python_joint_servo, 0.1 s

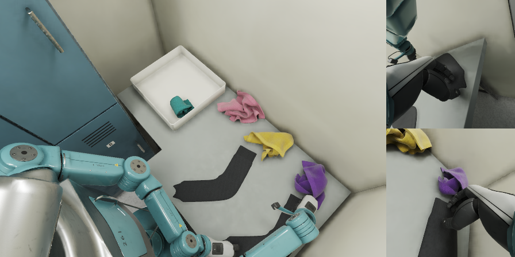R joints 44 12 2 56 12 -58 -6, 644 -336 819, 0 0 -100, 100 -4 0, 30, tips 15 24 124, 21 69 125, 4 69 125. L joints 49 -18 -95 74 5 -63 63, 325 -260 819, 10 -10 -99, -73 67 -14, 26, tips 15 -26 124, 21 -67 126, 4 -67 125. Torso joints 333. Base. Camera 323 -181 1744, 23 37 -90, 76 -64 -7
right.servo_j([0.770, 0.208, 0.028, 0.978, 0.213, -1.011, -0.113])
right.gripper.move(0.030)
right.move_thumb(0.015, 0.024, 0.124)
right.move_index(0.021, 0.069, 0.125)
right.move_middle(0.004, 0.069, 0.125)
left.servo_j([0.851, -0.322, -1.664, 1.288, 0.086, -1.103, 1.102])
left.gripper.move(0.026)
left.move_thumb(0.015, -0.026, 0.124)
left.move_index(0.021, -0.067, 0.126)
left.move_middle(0.004, -0.067, 0.125)
torso.move(0.333)
base.move(0.000, 0.000, 0.000)

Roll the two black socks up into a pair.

right.servo_j([0.770, 0.208, 0.028, 0.975, 0.213, -1.007, -0.113])
right.move_thumb(0.015, 0.024, 0.125)
right.move_index(0.021, 0.070, 0.125)
right.move_middle(0.004, 0.070, 0.125)
left.servo_j([0.849, -0.322, -1.665, 1.284, 0.085, -1.099, 1.103])
left.move_middle(0.004, -0.068, 0.125)
